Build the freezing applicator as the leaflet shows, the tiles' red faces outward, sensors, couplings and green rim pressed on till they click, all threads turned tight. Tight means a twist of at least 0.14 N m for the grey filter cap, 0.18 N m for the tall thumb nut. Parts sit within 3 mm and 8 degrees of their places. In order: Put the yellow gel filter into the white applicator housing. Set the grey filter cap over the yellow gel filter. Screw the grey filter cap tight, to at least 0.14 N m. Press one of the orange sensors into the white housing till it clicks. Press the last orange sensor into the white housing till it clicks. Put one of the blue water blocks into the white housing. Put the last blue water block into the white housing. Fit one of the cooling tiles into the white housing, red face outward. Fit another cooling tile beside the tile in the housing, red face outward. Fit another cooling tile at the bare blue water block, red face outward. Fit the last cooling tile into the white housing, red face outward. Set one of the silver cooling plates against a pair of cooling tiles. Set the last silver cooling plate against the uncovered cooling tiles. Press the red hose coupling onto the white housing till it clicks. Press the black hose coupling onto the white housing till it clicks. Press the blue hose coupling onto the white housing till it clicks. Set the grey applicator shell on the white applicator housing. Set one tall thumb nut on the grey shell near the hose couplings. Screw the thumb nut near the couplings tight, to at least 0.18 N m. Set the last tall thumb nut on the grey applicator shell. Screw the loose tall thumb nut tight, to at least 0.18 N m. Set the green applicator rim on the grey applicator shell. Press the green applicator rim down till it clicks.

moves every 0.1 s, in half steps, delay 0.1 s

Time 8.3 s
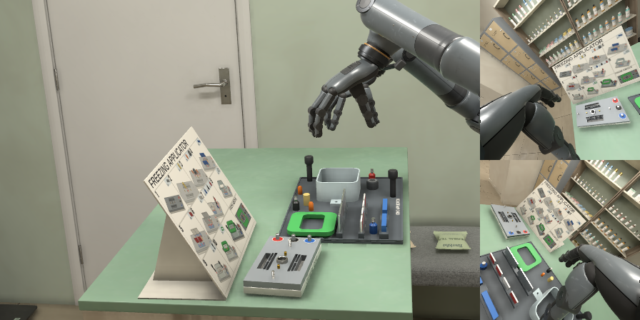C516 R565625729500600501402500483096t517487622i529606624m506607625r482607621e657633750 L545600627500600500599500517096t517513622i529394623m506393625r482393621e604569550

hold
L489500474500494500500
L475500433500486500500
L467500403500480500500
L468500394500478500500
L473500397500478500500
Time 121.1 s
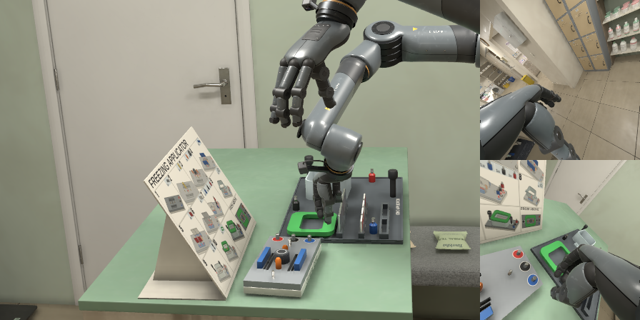C516 R539661665499600500493500600017t516530624i525563624m506563624r487540566e581573706 L520570545500600500571500570096t517513622i529394623m506393625r482393621e612547518

R540500572501568497500
R538500573500570500500
R538502573500570500500
R540500572499568498500
R540500570499568498500
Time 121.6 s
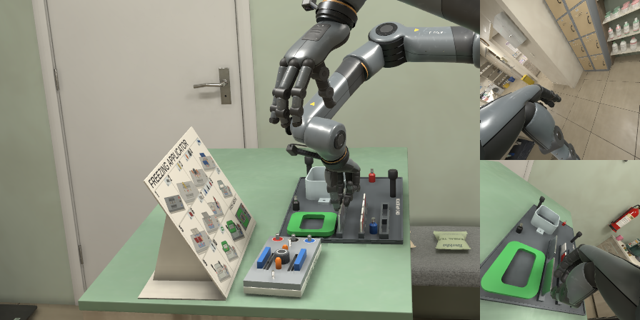C516 R550661685499600500555500583017t516530624i525563624m506563624r487540566e587576720 L520570545500600500571500570096t517513622i529394623m506393625r482393621e612547518

R540500570500568500500
R540500572500568500500
R540502572499568498500e552494552 Le498500501
R538504571499566498500
R537506569500564500500
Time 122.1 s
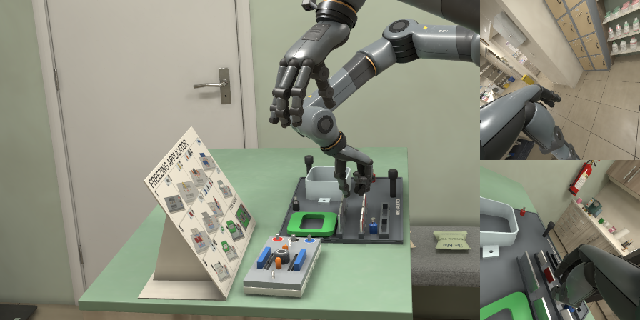C516 R561662704500600500594500534017t516530624i525563624m506563624r487540566e600576736 L520570545500600500571500570096t517513622i529394623m506393625r482393621e612547518

R535512565500562500500
R531524554500552500500
R524534542500540500500
R514538523500522500500
R505534507
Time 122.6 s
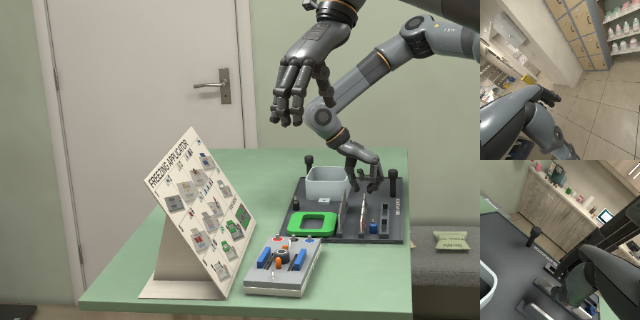C516 R569667720500600500599500483017t516530624i525564624m506563624r487540566e613576746 L521570546500600500571500570096t517513622i529394623m506393625r482393621e612547518

R500522500
R499510498
hold
hold
hold
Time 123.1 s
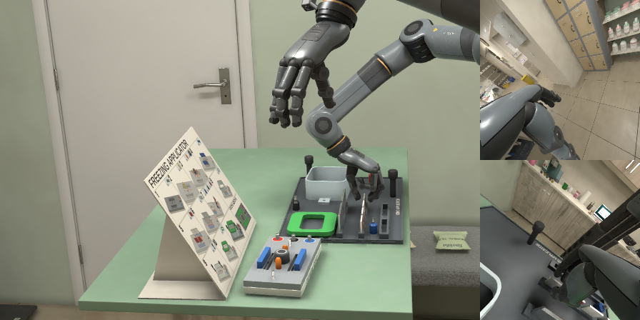C516 R570672720500600500598500480017t516530624i525564624m506563624r487540566e612579745 L520570545500600500571500570096t517513622i529394623m506393625r482393621e612547518

hold
R500498500t501503500i500498500m500497500
Rt501506500i500496500m500495500
R500498500m500495500
Rt500505500i500496500m500495500
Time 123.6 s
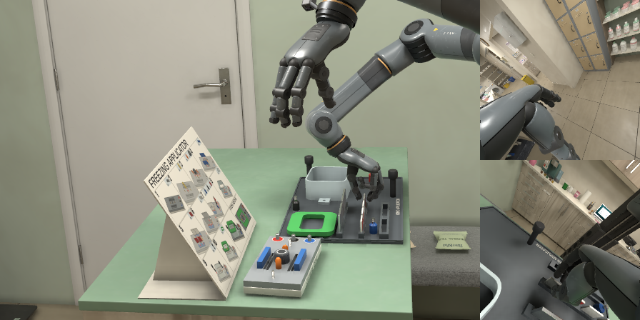C516 R570672720500600500598500480010t517533624i525561624m506560625r487540566e612579746 L520570545500600500571500570096t517513622i529394623m506393625r482393621e612547518

Rt500505500i500496500m500495500
Rt500505500i500496500m500495500
Rt500505500i500495500m500495500
Rt500500499i500495500m500500499
Rt500503499i500499500m500498499
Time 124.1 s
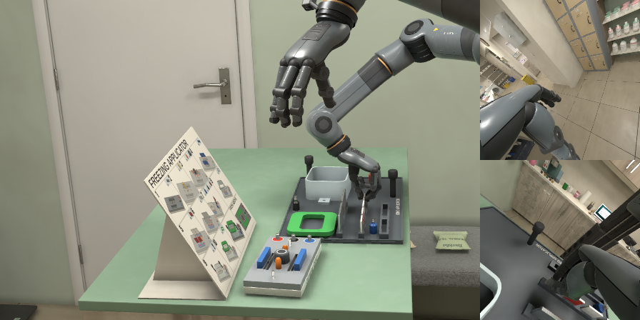C516 R570671720500600500598500480001t517538625i524556625m506555626r487540566e612579746 L520570545500600500571500570096t517513622i529394623m506393625r482393621e612547518

Rt500508498i500499499m500496498
Rt501512496i500498498m500494498r500500497
Rt501513496i500496498m500494497
Ri500495498m500493497r500500497
Rr500500497
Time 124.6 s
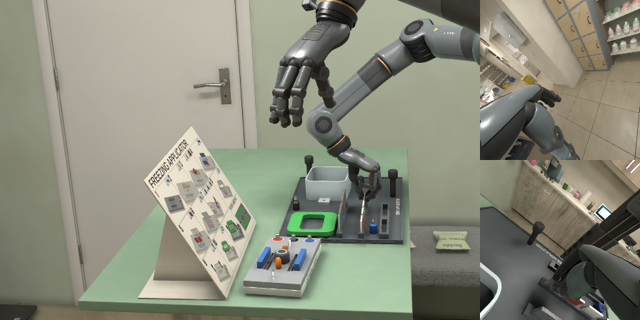C516 R570671720500600500598500480000t517539624i524555624m506555625r487540564e612579746 L520570545500600500571500570096t517513622i529394623m506393625r482393621e612547518

Rr500500497
Rr500500497
hold
Rt502512496r500501497
hold
hold
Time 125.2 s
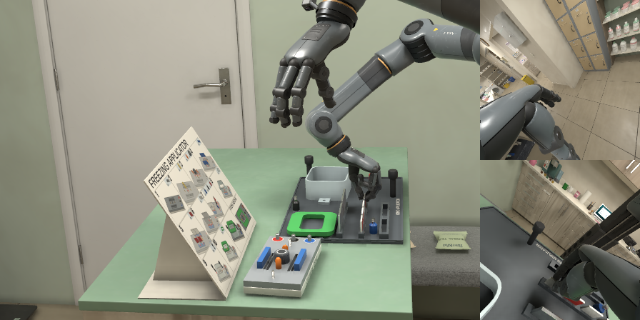C516 R570671720500600500598500480000t517539624i524555624m506555625r487540559e612579746 L520570545500600500571500570096t517513622i529394623m506393625r482393621e612547518

R500490500r500501499
R500480500
R500474500
R502470499
R499452498500498500500
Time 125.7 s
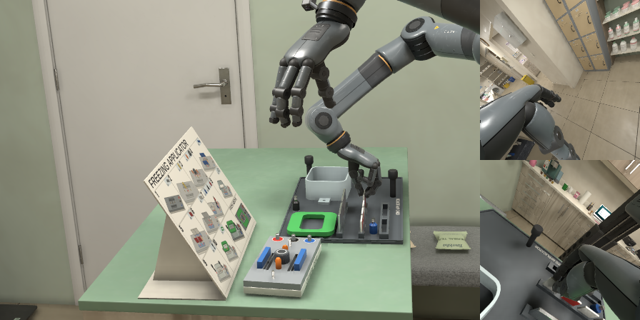C516 R570668720500600500598500480000t517539624i524555624m506555625r487542557e613577746 L520570545500600500571500570096t517513622i529394623m506393625r482393621e612547518

R493434492499492498500
R483418479499478498500
R472414464500464500500
R461432447500448500500e456480471
R452454435502436499500e436484455
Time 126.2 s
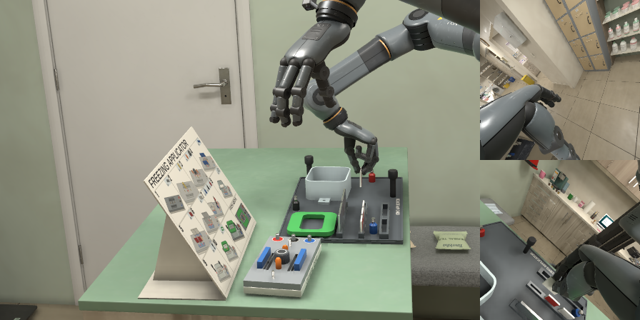C516 R566650716500600500600500495000t517539624i524556624m506554625r487542557e613571746 L520570546500600500571500570096t517513622i529394623m506393625r482393621e612547518

R446476431502432499500
R449490432502432499500
R449496432500432500500e442494442
R449498432501432502500e446480436
R451500434501434502500e453482437
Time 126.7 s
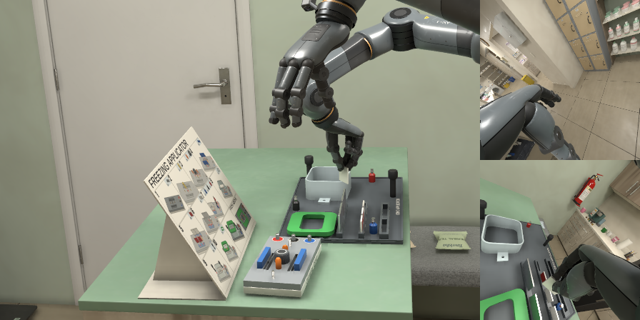C516 R553644699500600500584500555000t517539624i524556624m506554625r487542557e596568732 L520570545500600500571500570096t517513622i529394623m506393625r482393621e612547518

R451500434501432502500e461488442
R449500432500432500500
R449500432500432500500
R449500434499432503500
R449500434499432503500
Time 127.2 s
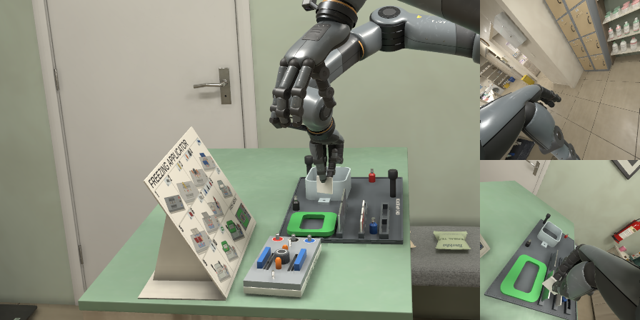C516 R539643680501600501535499594000t517539624i524556624m506554625r487542557e585565715 L520570545500600500571500570096t517513622i529394623m506393625r482393621e612547518

R449498434499432503500
R449500434501432502500
R449500434501432502500
R449500434499434503500
R449500434498432501500
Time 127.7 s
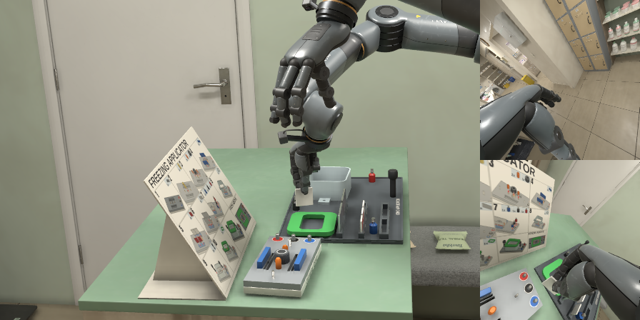C516 R525644662500600501472499596000t517539624i524556624m506554625r487542557e581563703 L520570545500600500571500570096t517513622i529394623m506393625r482393621e612547518

R449500434498432501500
R449502434499432503500
R449508434499432503500
R450522436498434501500
R453536439498438501500
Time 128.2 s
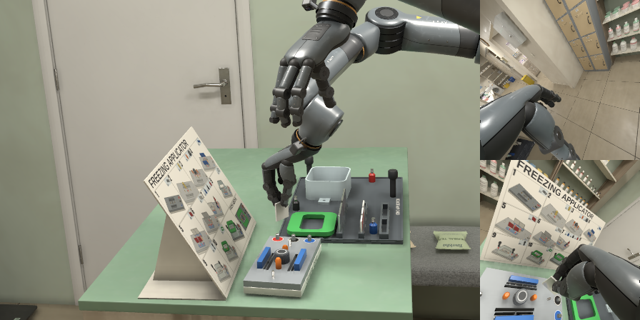C516 R511644644499600502420498560000t517539624i524556624m506554625r487542557e579564697 L520570545500600500571500570096t517513622i529394623m506393625r482393621e612547518

R462550455496452502500 L500500500
R474558469496468502500
R488554486498482501500
R496542495
R500524500
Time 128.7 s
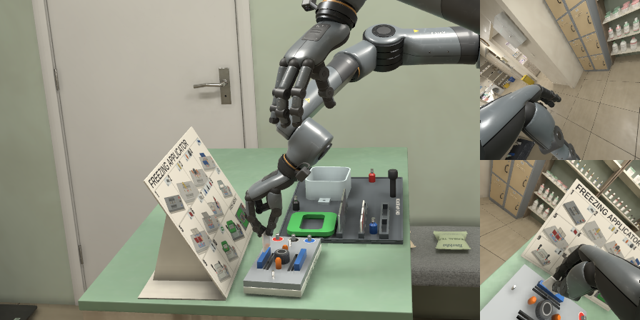C516 R503657633499600502403499525000t517539624i524556624m506554625r487542557e577573691 L520570545500600500571500570096t517513622i529394623m506393625r482393621e612547518

R503510501
R501502502499500503500
hold
hold
hold
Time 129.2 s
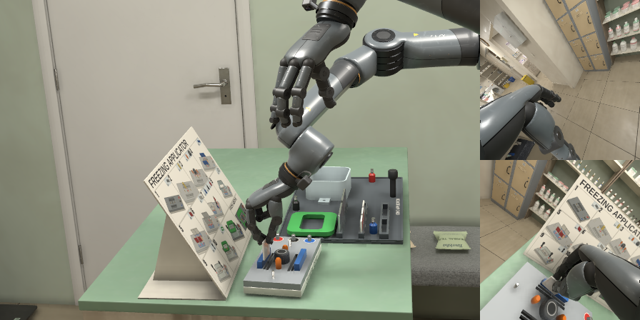C516 R503660633498600501403498524000t517539624i524556624m506554625r487542557e577575691 L520570545500600500571500570096t517513622i529394623m506393625r482393621e612547518

R500502500500496500500
R499504498502492499500
R499506498506492500500
R498504496508494499500
R498504496510498498500
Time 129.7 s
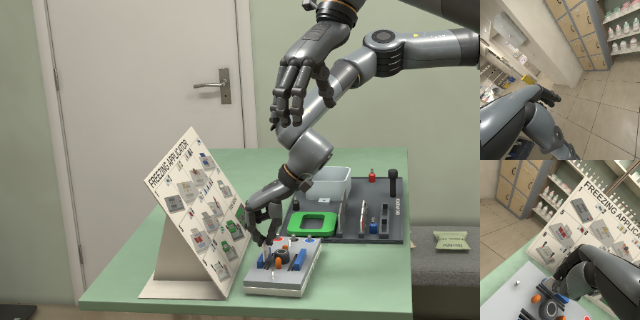C516 R502661633498600504402498520000t517539624i524556624m506554625r487542557e577575690 L520570545500600500571500570096t517513622i529394623m506393625r482393621e612547518

R498506496512500497500
R498510496512500497500
R497514497510500498500
R497516499
R497512499
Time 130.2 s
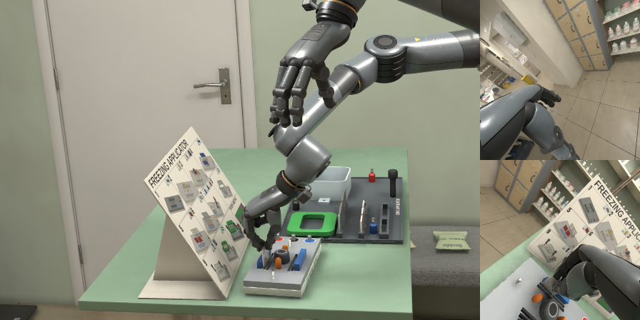C516 R502664632501599513402498519000t517539624i524556624m506554625r487542557e577577684 L520570545500600500571500570096t517513622i529394623m506393625r482393621e612547518

R497506499
R498504496
R502506499492500501500
R504506505484500504500
R504508509484500504500
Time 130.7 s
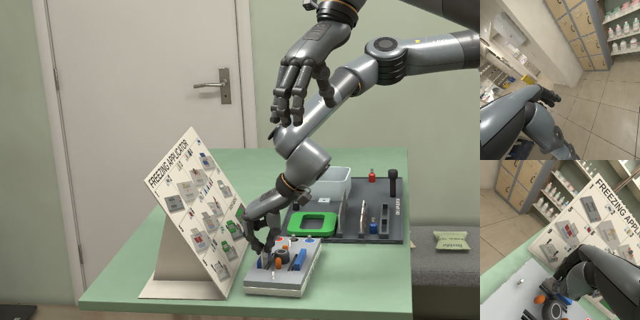C516 R501665632500600510402498519000t517539624i524556624m506554625r487542557e577579684 L521570545500600500571500570096t517513622i529394623m506393625r482393621e612547518

R504510509486500503500
hold
hold
hold
hold
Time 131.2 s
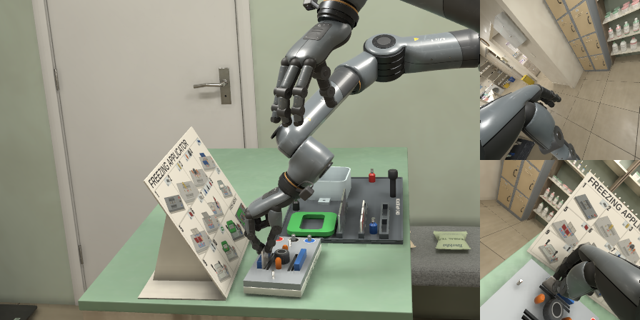C516 R502665633497600502402497519000t517539624i524556624m506554625r487542557e577578689 L521570545500600500571500570096t517513622i529394623m506393625r482393621e612547518

R501500502
R501490502
R501484502
R503482501
hold
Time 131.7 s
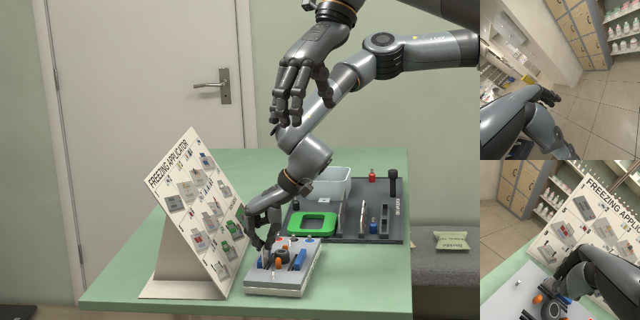C516 R502663633497600502402497519000t517539624i524556624m506554625r487542557e577577690 L520570545500600500571500570096t517513622i529394623m506393625r482393621e612547518

hold
R500498500
hold
R500500500
R501502497504498498500
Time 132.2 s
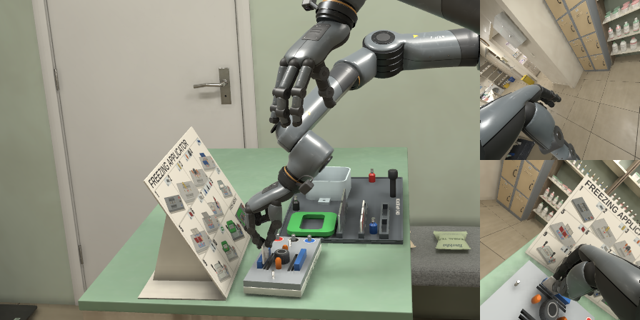C516 R502662633497600502402497519000t517539624i524556624m506554625r487542557e577576691 L520570545500600500571500570096t517513622i529394623m506393625r482393621e612547518

R501502497507498497500
R501502497507500497500
R500504496508500499500
R498504496508498499500t500511497i499494498m500495498r500501499
R499504498508498499500
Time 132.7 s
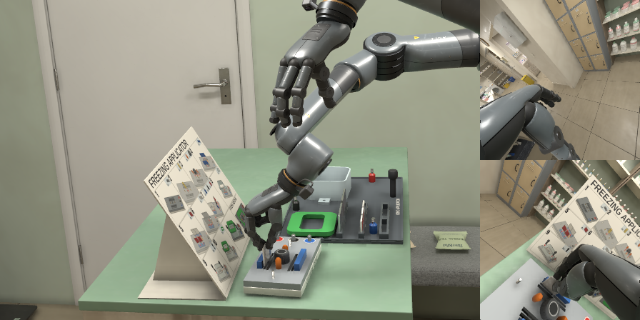C516 R502663632499600508402498518000t517539624i524556624m506554625r487542557e577577688 L520570545500600500571500570096t517513622i529394623m506393625r482393621e612547518

R501504497508498499500
R499504498508498499500
R497506499
R497508499502500499500
R497506499
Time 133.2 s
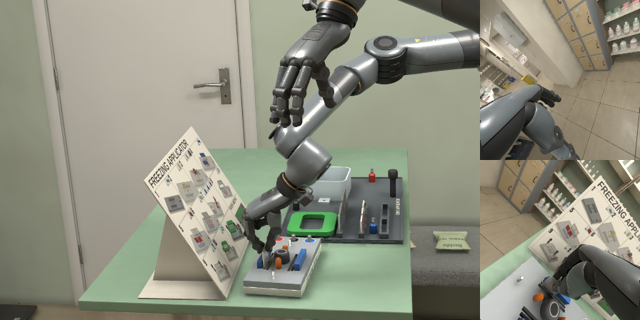C516 R502665632500599514401498517000t517539624i524556625m506554625r486543556e577578684 L520570545500600500571500570096t517513622i529394623m506393625r482393621e612547518

R498504496498500501500
R502502499493500503500
R504504505484500504500
R504504509484500504500
R503506507486500503500
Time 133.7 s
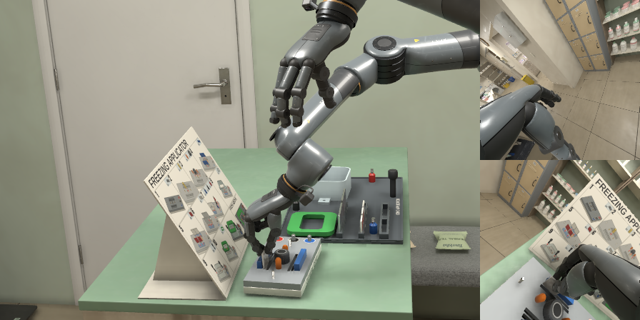C516 R502666632498600507401497517000t517539624i524556625m506554625r486543556e577578686 L520570545500600500571500570096t517513622i529394623m506393625r482393621e612547518

hold
R501500502
hold
hold
R500500500
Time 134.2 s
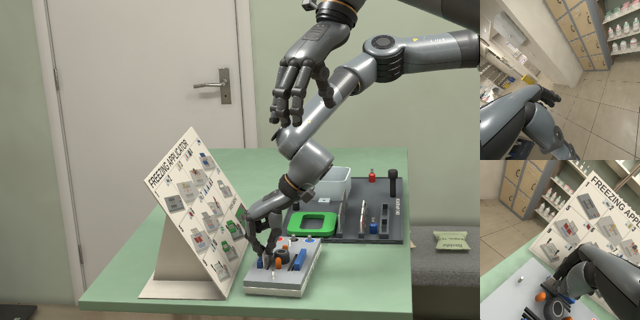C516 R502666633497600503402497517000t517539624i524556625m506554625r486543556e577578690 L520570545500600500571500570096t517513622i529394623m506393625r482393621e612547518

hold
R500504500
R501508502
R501508502
R500504500t502511496m500494497
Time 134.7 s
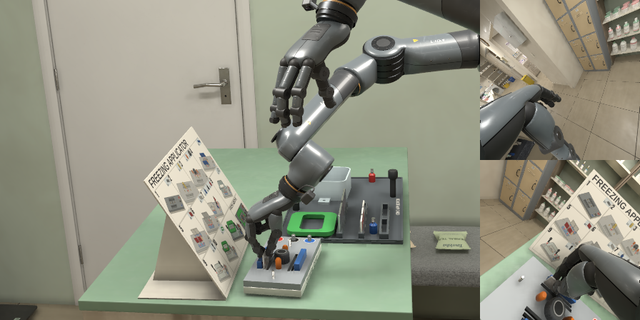C516 R502668633497600503402497517000t517539624i524556625m506554625r486543556e577579689 L520570545500600500571500570096t517513622i529394623m506393625r482393621e612547518

hold
hold
hold
Rt501505499i500497499m500497499
Rt499500500i500499500m500500501
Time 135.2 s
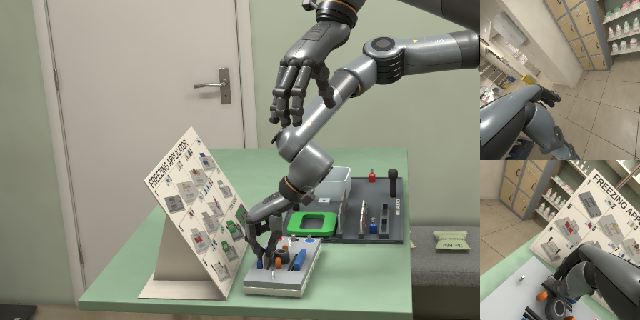C516 R502668633497600503402497517000t517539624i524556625m506554625r486543556e577579689 L520570545500600500571500570096t517513622i529394623m506393625r482393621e612547518

Rt500499500i500501500m500501500
Rt500499500i500502500m500502500
Rt500499499i500503499m500502499
Rt500498500i500503500m500503500
Rt500492499i501507500m500508499r500499504
